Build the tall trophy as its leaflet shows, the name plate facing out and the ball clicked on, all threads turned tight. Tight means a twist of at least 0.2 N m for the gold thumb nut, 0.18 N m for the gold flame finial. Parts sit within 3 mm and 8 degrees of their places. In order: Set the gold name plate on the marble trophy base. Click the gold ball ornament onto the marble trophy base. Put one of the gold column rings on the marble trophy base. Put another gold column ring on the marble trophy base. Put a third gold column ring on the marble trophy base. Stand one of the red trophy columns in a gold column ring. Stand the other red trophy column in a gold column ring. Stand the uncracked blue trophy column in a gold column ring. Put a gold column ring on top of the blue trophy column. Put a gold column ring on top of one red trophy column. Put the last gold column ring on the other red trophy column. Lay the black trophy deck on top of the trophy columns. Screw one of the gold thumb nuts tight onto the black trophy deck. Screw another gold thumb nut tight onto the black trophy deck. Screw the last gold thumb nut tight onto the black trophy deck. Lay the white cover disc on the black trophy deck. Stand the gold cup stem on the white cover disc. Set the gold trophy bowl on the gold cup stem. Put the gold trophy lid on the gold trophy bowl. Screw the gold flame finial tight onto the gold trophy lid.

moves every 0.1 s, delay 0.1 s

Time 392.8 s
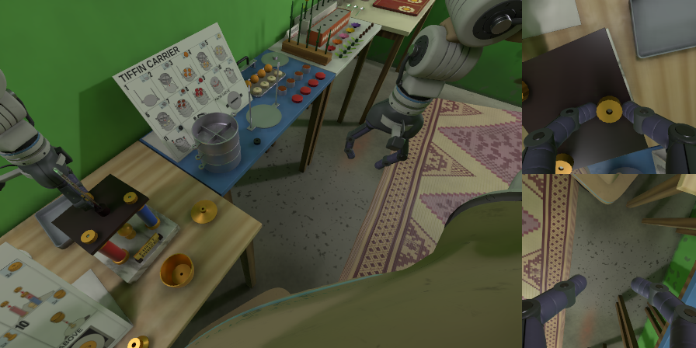C554 R558600334492600502409491540045t500469646i500531647e612524315 L403611316500600500436500577022t500520645i500482646e403527264

L500499498500522500500t500488496
L500498498500541500500t500488496i500518493
L500498498500551500500
L500498498501552500500
L500499498501554500500
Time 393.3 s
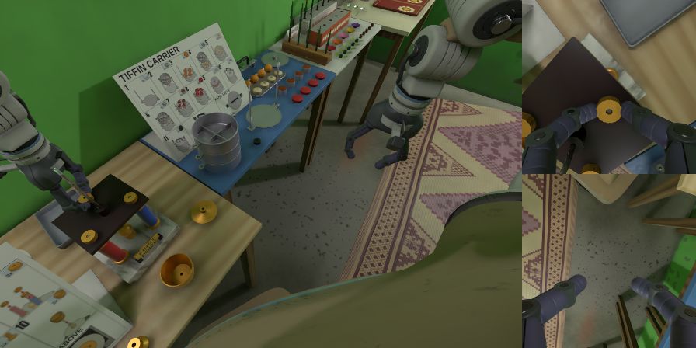C554 R558600334492600502409491540045t500469646i500531647e613524315 L403611316500600500480500598019t500519645i500482646e404524264

L500498498500554500500e504496501
L500498498500552500500
L500499499500552500500e503502502
L500499498500553500500e502504502
L500499498500553499500e500504501
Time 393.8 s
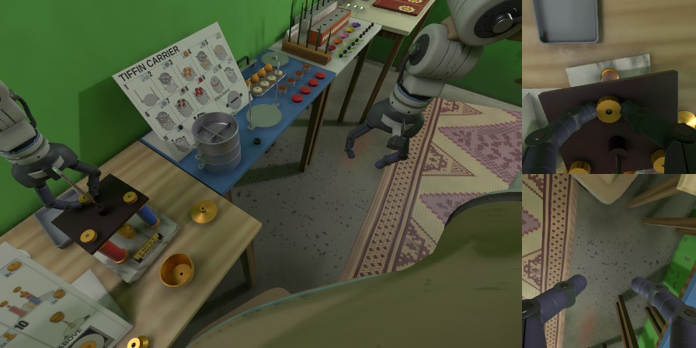C554 R558600334492600502409491540045t500469646i500531647e613524315 L403611316500600500576500565019t500518645i500482646e404521263

L500498499500554499500
L500498499500550500500
L500499498501532500500
hold
hold
